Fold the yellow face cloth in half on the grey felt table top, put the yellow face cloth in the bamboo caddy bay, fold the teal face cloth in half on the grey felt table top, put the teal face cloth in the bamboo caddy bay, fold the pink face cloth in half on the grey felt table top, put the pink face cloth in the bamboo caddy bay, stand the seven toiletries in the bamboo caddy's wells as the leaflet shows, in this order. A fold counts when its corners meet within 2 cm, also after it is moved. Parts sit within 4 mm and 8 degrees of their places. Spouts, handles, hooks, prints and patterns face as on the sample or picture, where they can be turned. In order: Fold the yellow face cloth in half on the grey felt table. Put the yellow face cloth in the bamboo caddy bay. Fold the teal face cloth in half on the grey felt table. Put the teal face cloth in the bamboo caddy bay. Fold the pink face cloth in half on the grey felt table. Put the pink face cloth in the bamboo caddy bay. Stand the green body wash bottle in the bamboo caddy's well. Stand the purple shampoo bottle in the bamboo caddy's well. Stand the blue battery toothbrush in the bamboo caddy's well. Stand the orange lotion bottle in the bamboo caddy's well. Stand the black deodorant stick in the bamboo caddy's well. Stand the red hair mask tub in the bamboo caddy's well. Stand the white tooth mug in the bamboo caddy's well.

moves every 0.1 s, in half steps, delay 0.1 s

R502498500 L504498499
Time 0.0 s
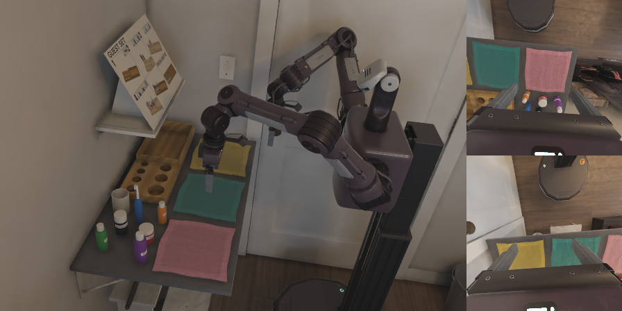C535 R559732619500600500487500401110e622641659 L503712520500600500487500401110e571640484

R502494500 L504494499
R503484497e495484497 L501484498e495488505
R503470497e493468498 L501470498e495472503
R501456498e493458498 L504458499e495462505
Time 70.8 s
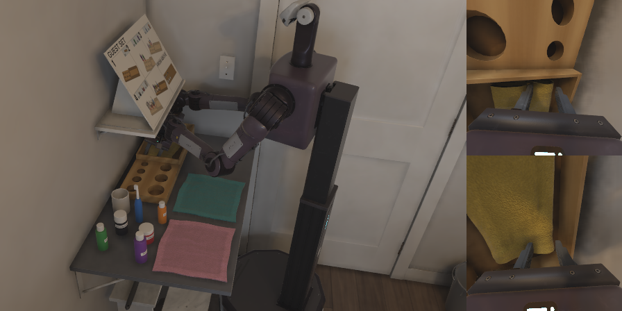C535 R440782700463591516408461508045e548722669 L432782646463591517408462508045e509729566

hold
hold
hold
R504490500502500503500 L503492498499500503500
R507480500503500505504 L506480498502500506503
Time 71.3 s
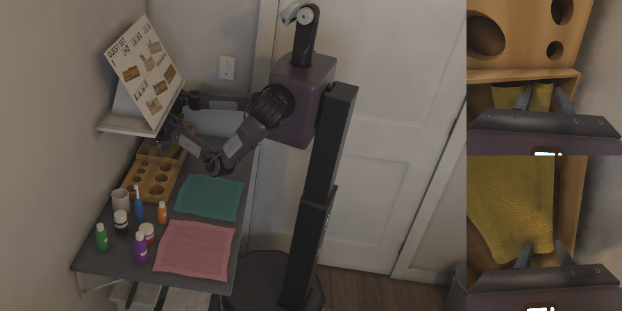C535 R440782700462591517408461508045e549723669 L432782646463591517408461508045e509729566

R513468499503500508500 L511468498504498509500
R518456495503498512506 L518460498505498511506
R526456495503498512500 L526456495502498511500
R533456496504500509504 L533458496501498509500
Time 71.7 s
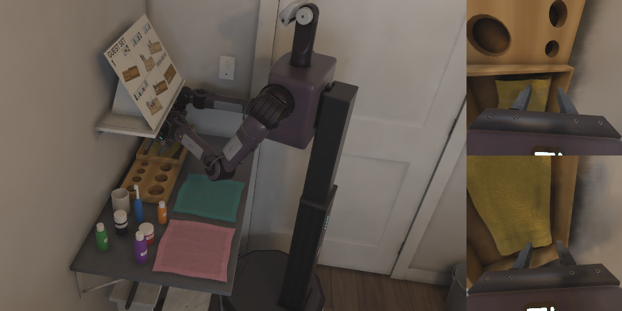C535 R443774699455588518412454506051e557728668 L436774646456588518411454506051e511731560

R540458496503500508500 L539460494501498509500
R546462494500498507500 L548462493503500508504
R551468494502498506500 L554466492502500506500
R554472492500500504504e547520496 L556472490500498504500
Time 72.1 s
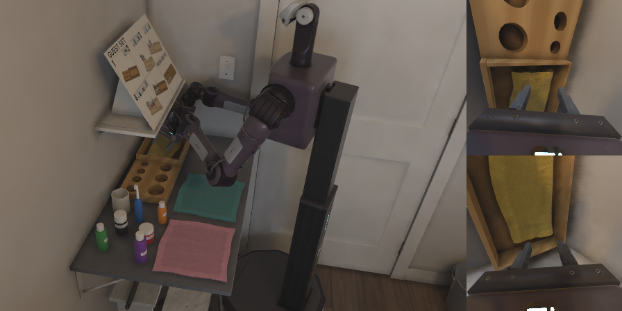C535 R453765698450585519414449504052e567734666 L446766645450585519414449505055e512732553

R556482490499500503500e543518494 L551482491499500503500
R553490490e542514487 L547490491
R551498484498504497500e536510486 L544496486499502498500
R550500475496506493500 L540500477496506493500
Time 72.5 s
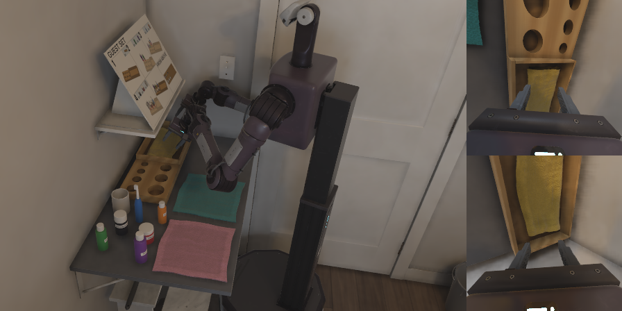C535 R465763695450585519415448506056e578738663 L456763643450584519415448505055e512733547

R549502466495508492500 L535502470492510491500
R551502460491512489500 L536502463491510489500
R550504456490514488500 L533504460490512488500
R549504454490512488500 L531504459490512488500
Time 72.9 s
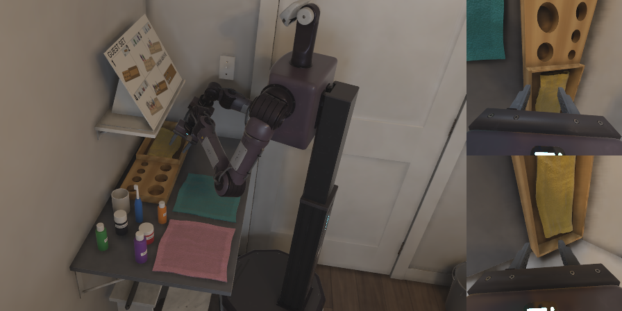C535 R476764687458589517412456516056e585739662 L464764635458589517412456516055e522736545

R546506456491512487500 L529506460490512488500
R545506459491512487500 L530506462492512488500
R544510462491512489500 L529510464492510488500
R543516460491510489500 L528516466491510489500
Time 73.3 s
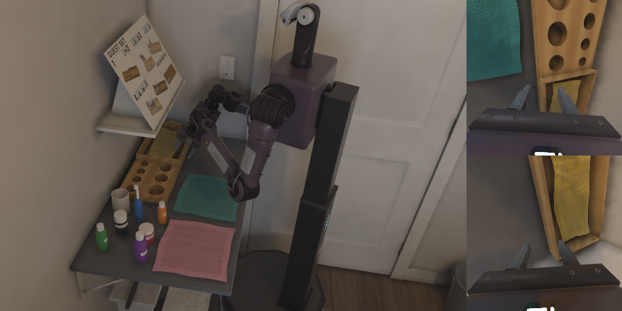C535 R486765678468594514410465527056e590740661 L470766626469594514410466526055e534739545

R542522459492510488500 L527520464491512489500
R541524460492510488500 L525524465491512489500
R535522466491510489500 L521522470492508491500
R528520473492508491500 L517520475493506493500
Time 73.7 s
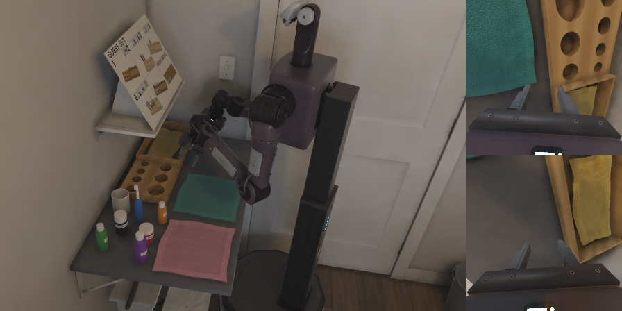C535 R494771670477597510410475536056e594740660 L475770619477597510410475536055e542740545

R520514480496506493500 L511516481496506493500
R515510486498504497500 L509510487497504495500
R507504493 L506504494
hold
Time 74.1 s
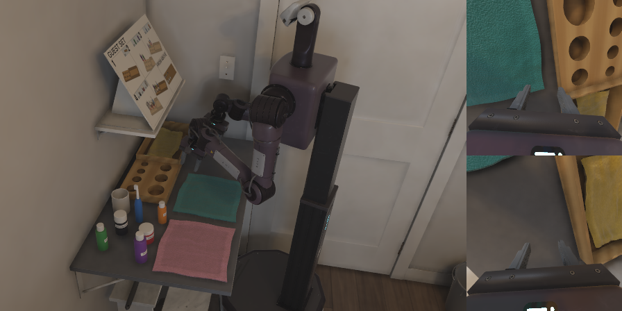C535 R497773667480598509411479539056e596740660 L477773616481598508410479539055e545740546

hold
B498503505
B494511518
R502498496500500500500 B487522536
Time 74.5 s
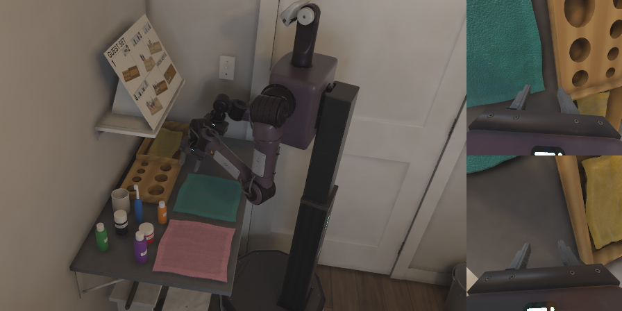C535 R496773664480598508410479537056e595740658 L477773613481598507409479537055e546740543

B482530550
B479534557
B479534556
B483528546
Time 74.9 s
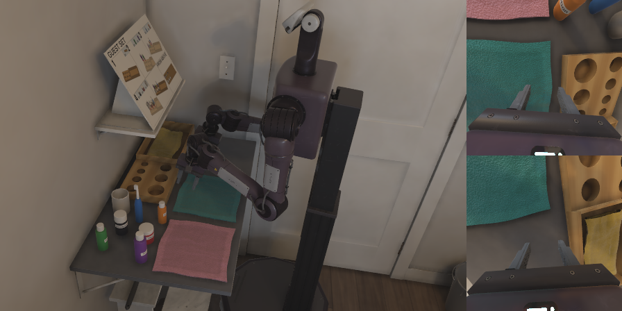C535 R488773629479598505405479522056e586740642 L477773576480598505405479521055e558740520

B489518531
B495507513
hold
hold
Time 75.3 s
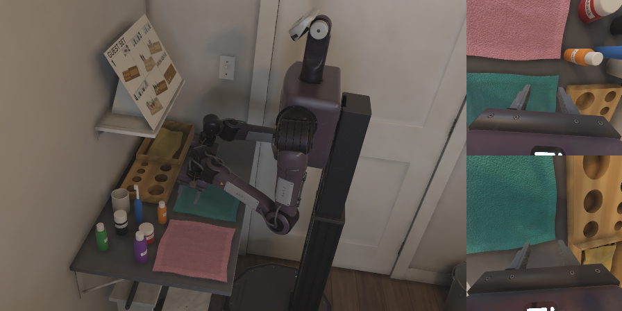C535 R487773619479598504404479517056e584740636 L479773565479598504404479516055e562740513

hold
hold
hold
hold
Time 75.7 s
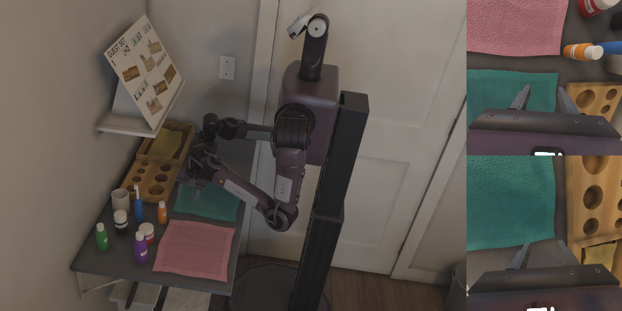C535 R487773619479598504404479516056e584740637 L479773566479598504404479516055e562740514

hold
hold
hold
R500502500499500496500 L497502499499500496500
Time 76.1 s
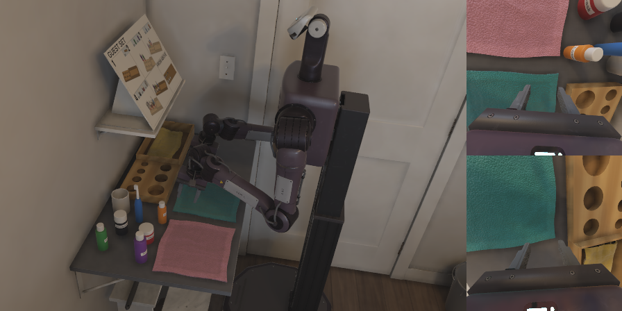C535 R487773619479598504404479517056e584740636 L479773566479598503404479516055e562740514

R497506499499500492500 L493506498499500492500
R493512498498500488500 L489512498498500488500
R492518501497500484500 L486518496497500486500
R491522499497500484500 L485522499497502484500
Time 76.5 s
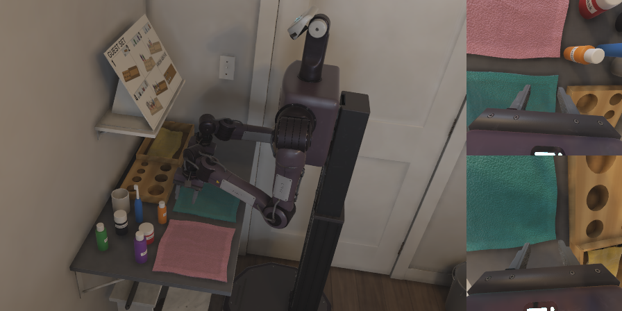C535 R485776619488599502402488517056e579740633 L476776565488599502402488516055e559740520

R491526499497500484500 L487524498497502486500
R494528500498500488500 L491528499498500488500
R496528501499500492500 L494528500499500490500
R498526501500500494500 L497526499498500494500
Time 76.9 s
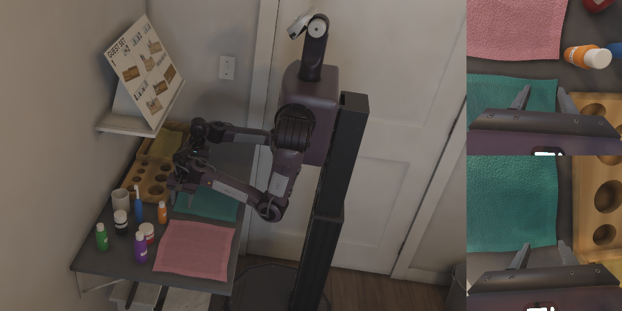C535 R483782620498600500401498517056e574739629 L474782565498600500402498517055e555740525

R500522500499500496500 L500522500499500498500
R500516500499500498500 L500516500499500498500
R502512499 L500510500
L502506499
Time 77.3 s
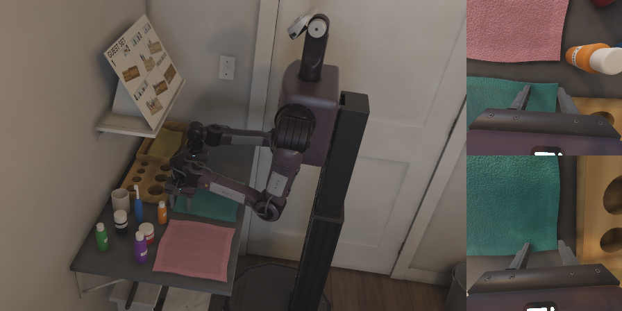C535 R483787619500600500401500517056e572739629 L473786565500600500402500517055e554740525

hold
L502498499
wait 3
R500500500 L502500499
R500504500 L502502499
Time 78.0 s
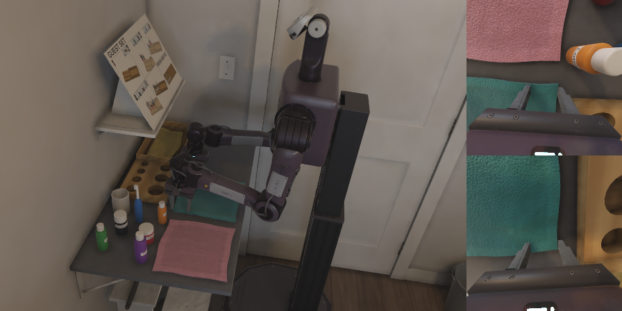C535 R483787620500600500401500517056e573739629 L473787565500600500402500517055e554740525

R502504499 L502506499
R502504499 L502506499
R502506499 L502504499
R502506499 L502506499
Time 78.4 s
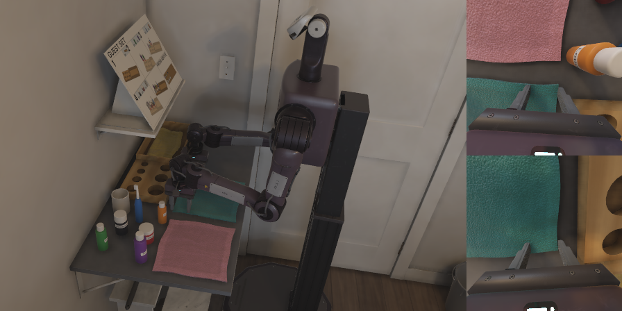C535 R483788619500600500401500517056e573739629 L473788565500600500402500517055e554740525

R503506501 L502506499
R502506499
R502506499 L502506499
hold
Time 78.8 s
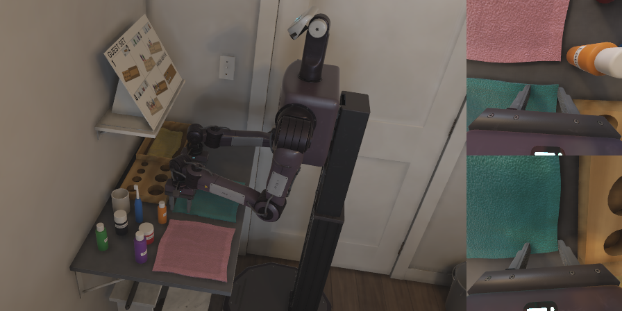C535 R483788619500600500401500517056e572739628 L473788565500600500402500517055e553739525

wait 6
R502504499500500500495 L502504499500500500496
hold
hold
hold
R503506501 L502506499
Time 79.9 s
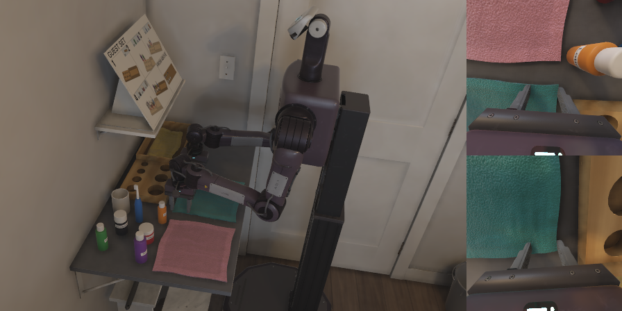C535 R483788619500600500401500517052e572739628 L473788565500600500402500517051e553740525

hold
R502504499500500500496 L502504499500500500496
hold
R500506500501500502497 L502506499501500502497
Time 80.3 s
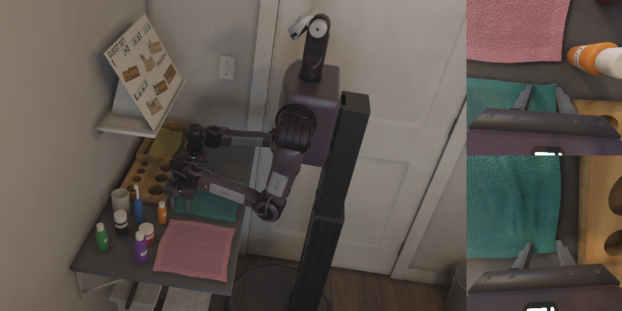C535 R483788619501600500401501517048e572739628 L473788565501600500402501517048e553740525

hold
R503504501500500500497 L502504499500500500497
hold
L500506500
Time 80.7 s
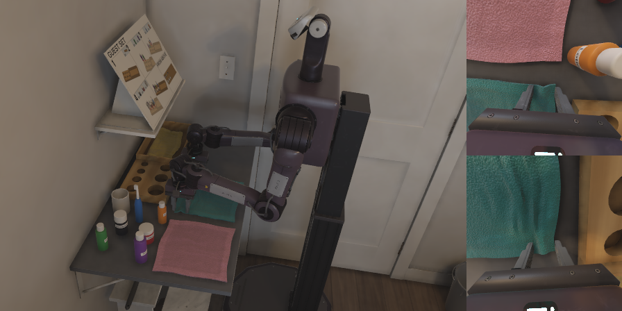C535 R483788619501600500401501517043e572739628 L474788565500600500402500517043e553740525

hold
R500504500501500502496 L500504500501500502496
hold
L500506500
R501506502
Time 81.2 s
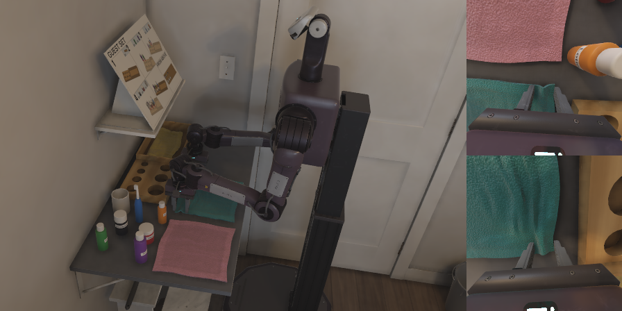C535 R483788619500600500401500517039e572739628 L473788565500600500402500517039e554740525

R501506502500500500495 L500506500500500500495
R500504500
L500504500
hold
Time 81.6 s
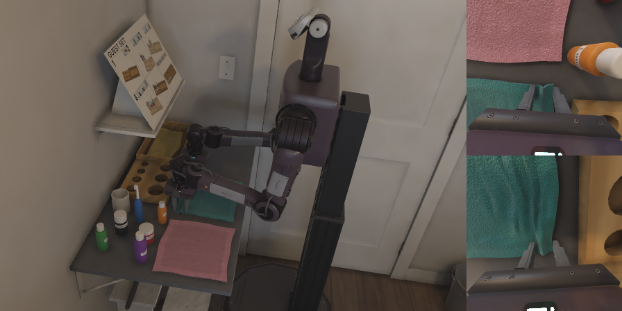C535 R483788619501600500401501517035e572739628 L473788565501600500402501517035e553740525

R500504500501500502496 L500506500501500502496
hold
hold
hold
R503506501500500500495 L500504500498500501495
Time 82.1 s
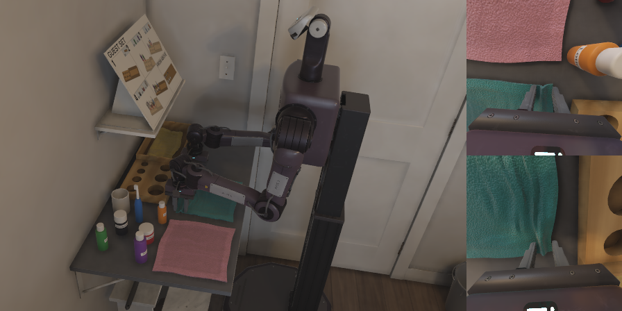C535 R483788619500600500401500517031e572739628 L473788565500600500402500517031e554740525

hold
hold
R503504501
R503504501500500500496 L500506500501498502496
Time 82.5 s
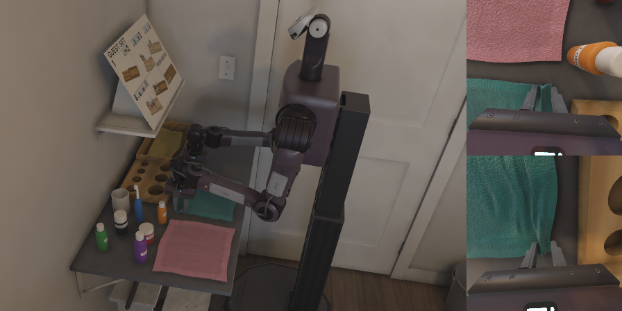C535 R483788619500600500401500517027e572739628 L473788565500600499402500518027e553740525

hold
L502504499500500500497
R500506500
R500506500500500500495 L500506500500500500497
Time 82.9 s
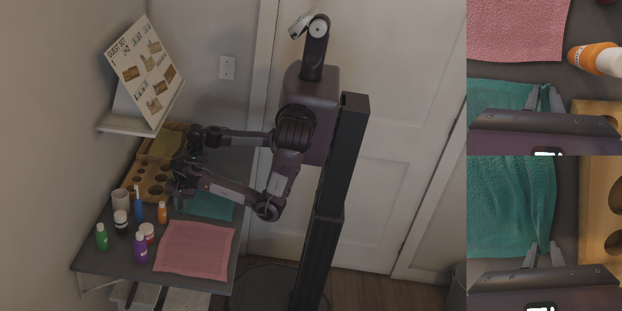C535 R483788619500600500402500517023e572739628 L473788565500600500401500517021e553740525

hold
R503504501
hold
R501506502501500502495 L500504500501500502495
hold
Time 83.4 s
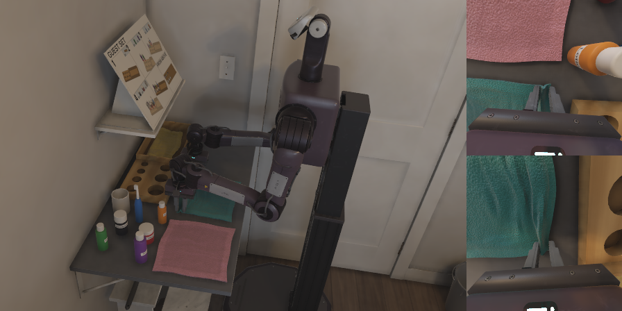C535 R483788619500600500402500517015e572739628 L473788565500600500401500517015e553740525

hold
hold
R501506502500500500493 L501506497500500500493
R501504502500500500493 L502506499500500500493
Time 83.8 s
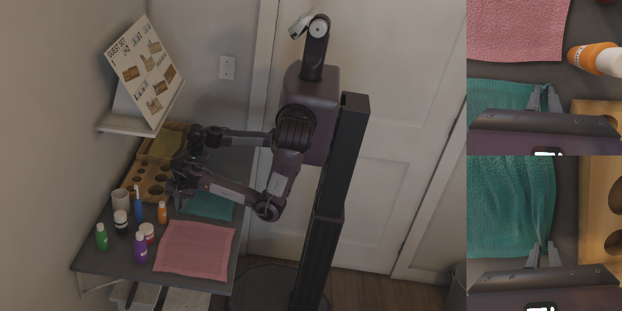C535 R483788619500600500402500517008e572739628 L474788565500600500401500517007e553740525

hold
R501506502
L499504498
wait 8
L500506500
hold
L499504498
hold
hold
hold
hold
hold
hold
hold
L500506500
hold
L499504498
hold
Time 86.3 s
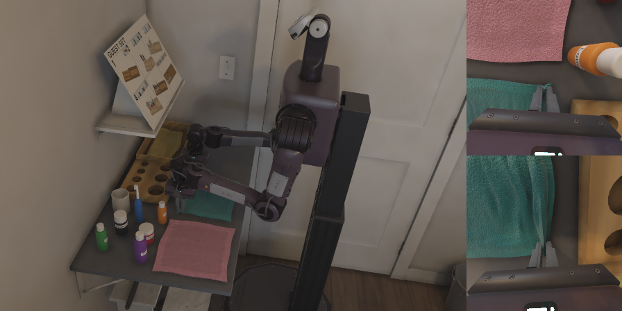C535 R483788619500600500402500517008e572739628 L474788565500600500401500517007e553740525

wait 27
R501500502 L500500500
R501494502 L502494499
R501486502503498501500 L504486499501500502500
R504478501503498503500 L506478498501502504495
R506472500502500506500 L509474497499502504500
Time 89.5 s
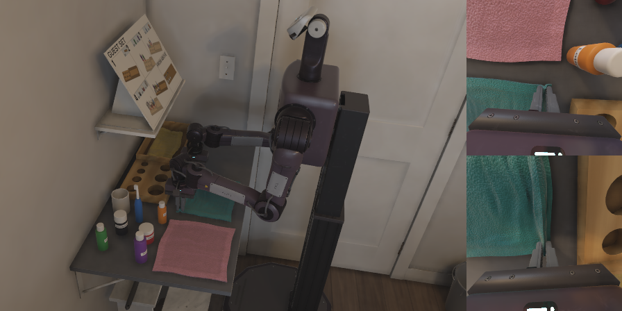C535 R482786620500600501401499516007e573739629 L473786565499600500401499517007e555740525

R508470497500500506500 L511472496500500506500
R508472497500500506495 L513472495503500508500
R510474499501500508500 L513472495503500508500
R515474499499500509500 L514474497503500509500
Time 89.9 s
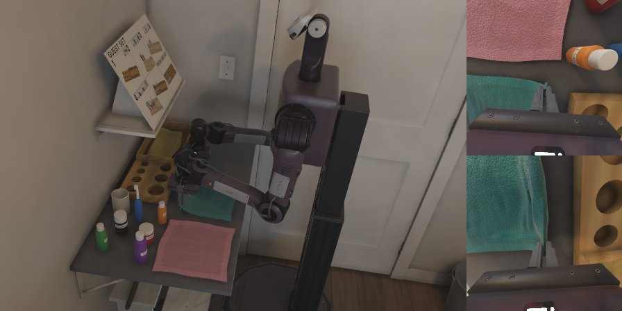C535 R484780619495600501402495517006e576740631 L476780565495600502402494518004e559740523

R518474498499500511500 L518474496505500509500
R522476497499500511500 L520478495505500509500
R522480497499500511500 L522480497505500509500
R524484496499500511500 L524484496503500509500
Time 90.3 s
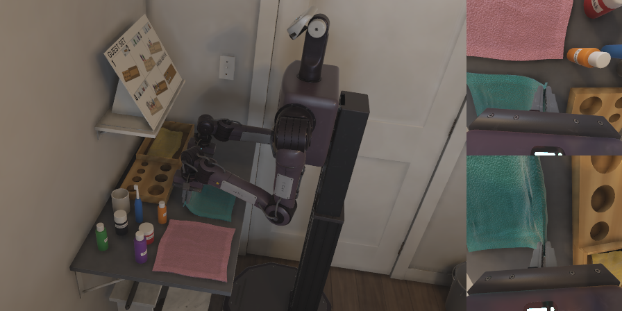C535 R488775619487599500402487517004e583740632 L479775564488599505402487517004e565740521

R526486495499502509500 L524486496503498509500
R526488495499502509500 L526488495503500509500
R528490497499500509500 L528490495505500509500
R530492496501500508500 L530492494503500508500
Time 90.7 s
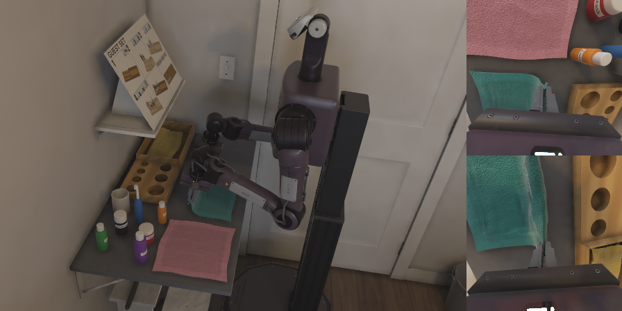C535 R493772618480598499404480517004e592740634 L485772563481598508403480516004e572739514

R530496496 L532496493
R530500496501500504500 L529500492501500502500
R530502496 L530502494501500502500
R530504496501500502500 L532504493501500502500
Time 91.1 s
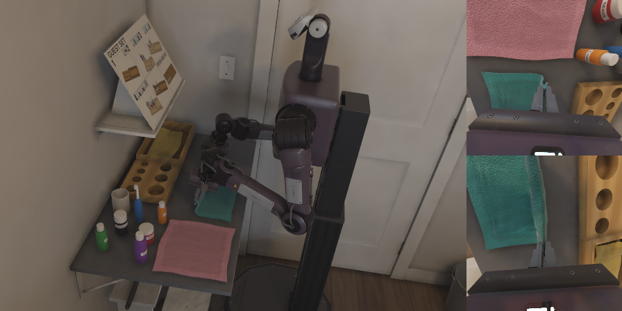C535 R499772617476597499404477517004e599738638 L491771562478597509404477516004e577738508

R530504494 L532504493501500502500
R530506494 L530506494
R528506497 L529508492
R530510496 L528510495
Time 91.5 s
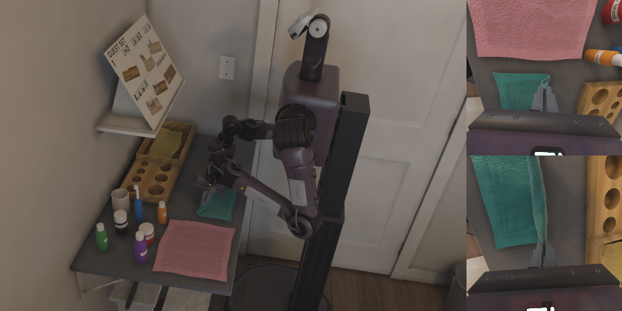C535 R506773615476597499404476517004e604736642 L498773561478597509404476516004e581735501

R528512497499500498500 L528512495499500498500
R528514497499500496500 L527514493499500496500
R528516495500500494500 L528516495498500494500
R527518497500500494500 L528518495498500494500
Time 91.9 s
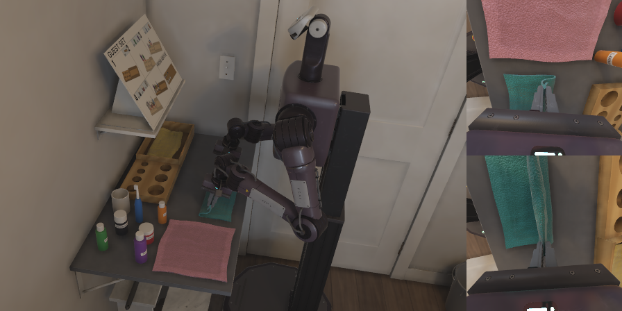C535 R512776614478598499404479517004e609735643 L504776560480598509404479516004e583734498

R525520498 L525520494498500494500
R524520496499500496500 L523520494499500496500
R522520497500500494500 L521520495499500496500
R520520497500500494500 L520520495498500494500
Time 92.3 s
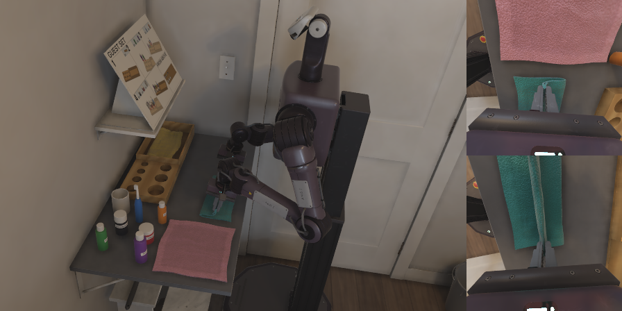C535 R517780614482598498403483517004e612733642 L509780559484598508403482516004e585732495

R516516499 L515518495
R511512501499500498500 L509512497499500498500
R508508499 L508508497499500498500
R504504501 L506504498499500498500
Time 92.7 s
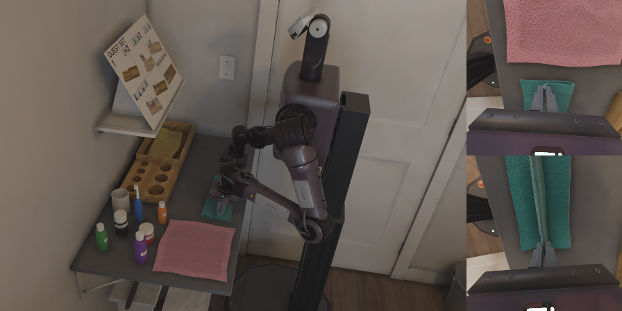C535 R520784613485599497403486517004e614733640 L512784558486599508402485516004e586732495

hold
hold
hold
R502500499501500497516 L501498497500500500516
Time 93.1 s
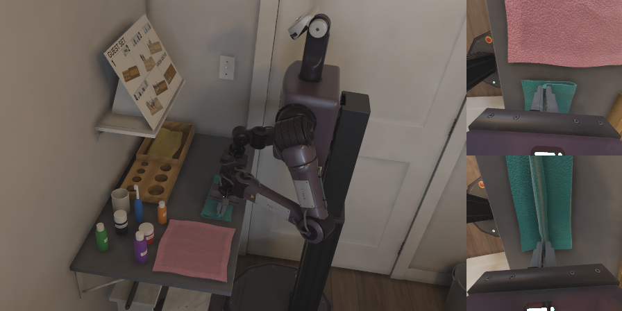C535 R520784613485599497403486517004e614733640 L512784558487599508402486516004e587732495

hold
R503498501500500500500
hold
hold
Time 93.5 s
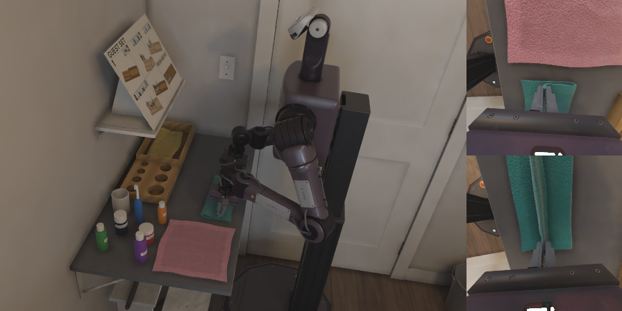C535 R520784613486599497402486517016e614733640 L512784558487599508402486516016e587732495

hold
R500498500500500500504 L501498502499500498504
R500496500499500498500 L501496502
R501494497501500496508 L503492501499500496508
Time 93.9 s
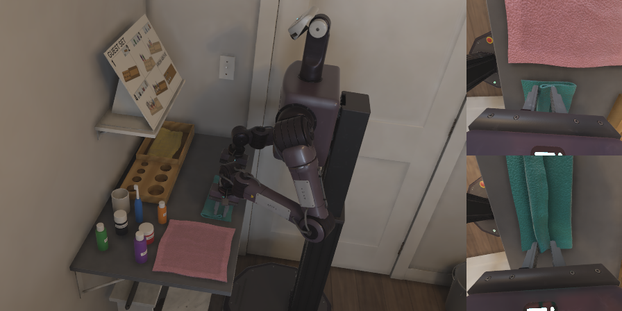C535 R520784613486599497402487517024e614733640 L512784558488599507402487516024e587732497

R501490496501500496500 L503490501498500494500
R501490496500500494510 L501490504498500494510
R501490496501500491500 L499492504496500493500
R498492494503500490506 L499494504495500491507
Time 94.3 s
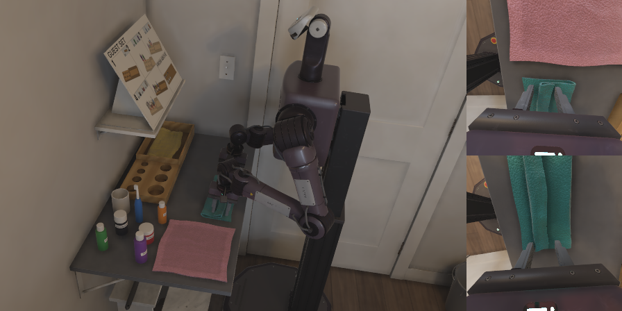C535 R520782612492600498402492517042e610735640 L512782559493600505402492517042e587734503

R496496495503500490500 L500496506495500491500
R497498492501500491505 L500498506496500493504
R497498492501500491500 L500498506496500495500
R498498494 L500498506496500495500
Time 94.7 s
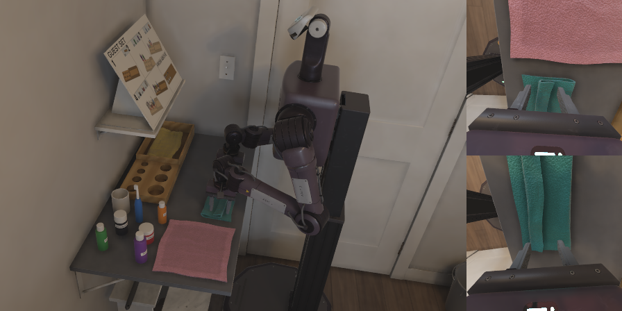C535 R519781611499600500402499517053e604737640 L511782560499600502401498517053e585735508

R501500496501500496500 L499498504497500497500
R501500496501500497500
R501498497 L503500501
hold
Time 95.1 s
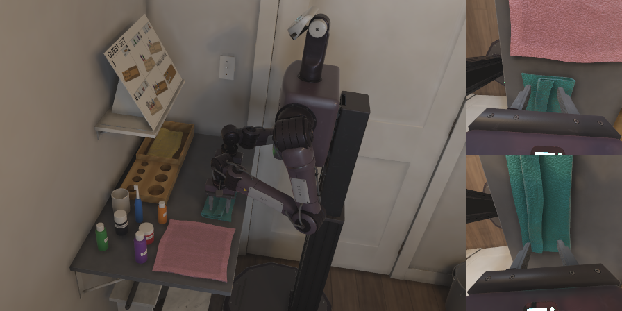C535 R518782610501600501401501517053e602737640 L511781561500600500401500517053e583736509

hold
hold
R502502499
R504502499 L502502499
R508504497 L502504499
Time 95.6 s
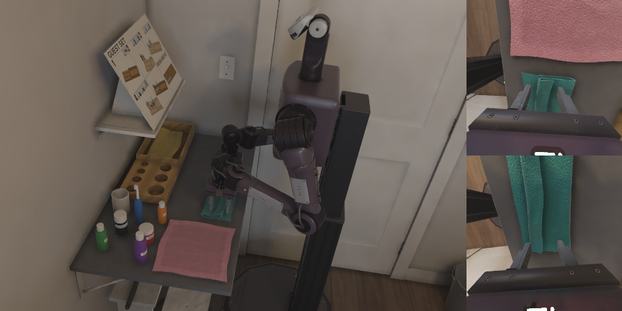C535 R518782611501600501402501517053e603737640 L511782561500600500401500517053e583736509

R511504496 L504506501
R513506495498500501500 L504506501498502501500
R514506497 L504506501
R514504497 L506504498500500500500
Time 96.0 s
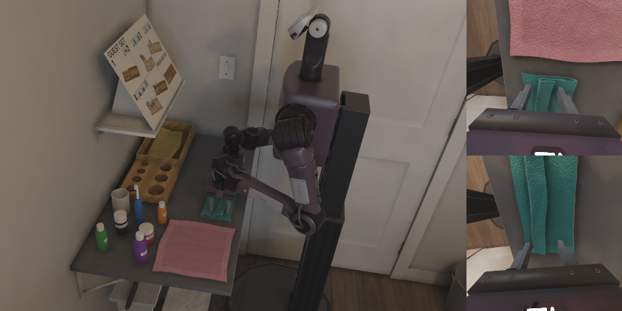C535 R521783610501600500402501517053e605736640 L511783561500600499402500518053e583736508

R516504497 L508504497
R516504497 L510502499
R516502497 L512502498
R514500497 L514500497
